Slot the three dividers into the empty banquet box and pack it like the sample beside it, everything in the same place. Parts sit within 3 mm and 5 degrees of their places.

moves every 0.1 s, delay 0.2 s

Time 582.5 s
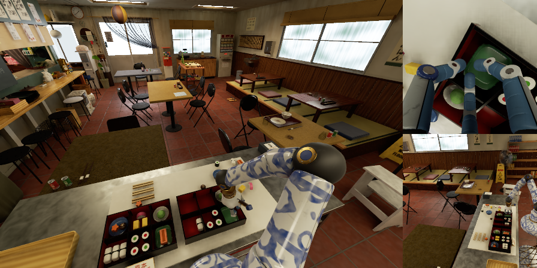C533 R536678356524597507408525470015t500485647i513508646m486508647e565561310

R504505501497500511500t500483500i515509500m485509500
R502502500499500504500t500483500i516509500m484509500
hold
R500500500
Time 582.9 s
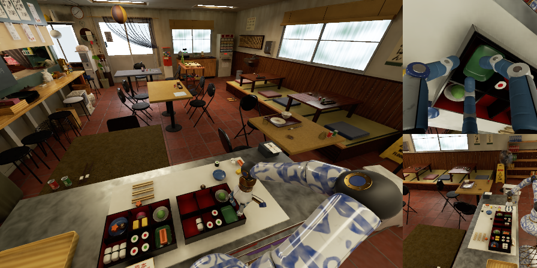C533 R540676356493600498405493469039t500471647i523514646m476513647e581570299

Rm497502500
hold
R501498495
R504496486499501498500
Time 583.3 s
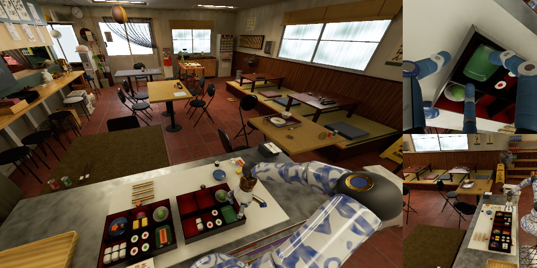C533 R540676356493600498405493469064t500460647i535520646m465520647e581570299

R505502484
R503514488499501499500
R502523494
R501525498
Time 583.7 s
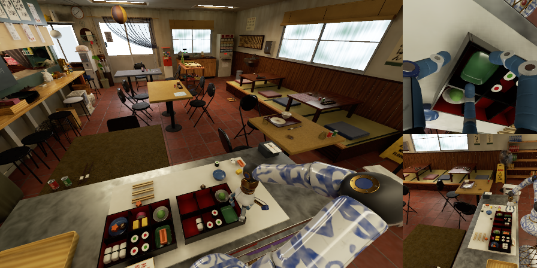C533 R541676352495600497405494470065t500460647i535520646m465520647e581568296

R500521499
R500515500
R500509500
R500504500
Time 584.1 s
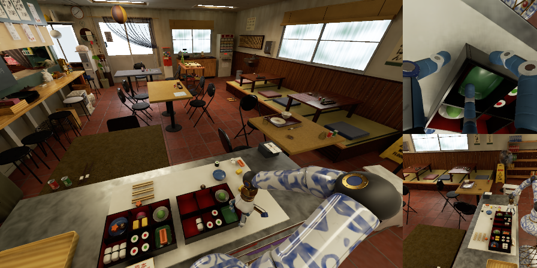C533 R542687350495600496405494471065t500460647i535520646m465520647e582572301

R501501500e502502500
R503499501e503502498
R504499501e502501498
R503500501e501501499
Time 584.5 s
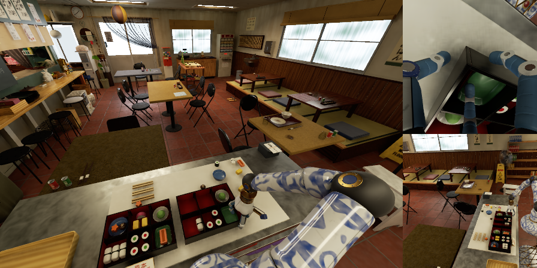C533 R542689350495600497405494471065t500460647i535520646m465520647e582573302

R503500501e501501499
R504500501e501501499
R503500501e501500499
R502500501e501500499
